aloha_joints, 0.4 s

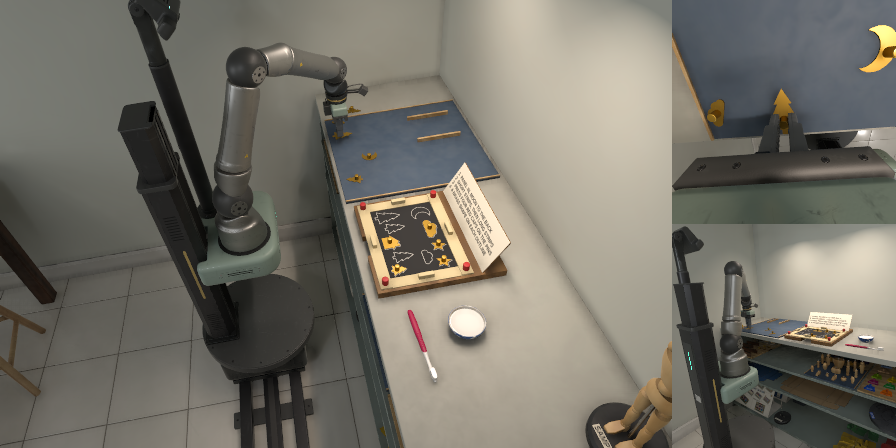R joints -19 14 21 109 -6 58 42, 399 271 38, 0 0 -100, 0 -100 0, 11. Torso joints 279. Base. Camera 232 -1123 1010, 6 70 -71, 98 -16 -8
[-0.326, 0.247, 0.368, 1.897, -0.101, 1.015, 0.738, 0.10, 0.279, 0.000, 0.000, 0.000]

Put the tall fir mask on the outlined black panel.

[-0.199, 0.130, 0.317, 1.944, -0.043, 1.074, 0.537, 0.00, 0.279, 0.000, 0.000, 0.000]
